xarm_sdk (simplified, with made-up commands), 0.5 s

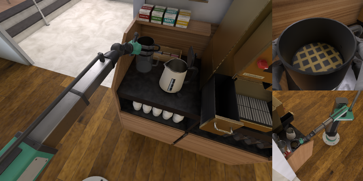R 659 -867 198, 32 -87 -37, -94 -34 0, 106, tips 18 -63 147, 18 60 147, -18 63 147, -18 -63 147. Camera 55 -499 703, 50 -25 -83, -44 -90 1
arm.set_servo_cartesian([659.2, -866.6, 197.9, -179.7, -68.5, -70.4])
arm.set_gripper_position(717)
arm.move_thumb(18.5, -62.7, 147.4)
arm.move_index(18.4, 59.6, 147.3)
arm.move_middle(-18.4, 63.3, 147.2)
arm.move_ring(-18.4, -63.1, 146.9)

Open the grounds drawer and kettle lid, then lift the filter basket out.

arm.set_servo_cartesian([606.3, -826.4, 217.2, -179.8, -72.9, -68.0])
arm.set_gripper_position(617)
arm.move_thumb(18.5, -51.2, 149.2)
arm.move_index(18.4, 42.2, 149.2)
arm.move_middle(-18.4, 45.4, 150.0)
arm.move_ring(-18.4, -43.7, 149.6)
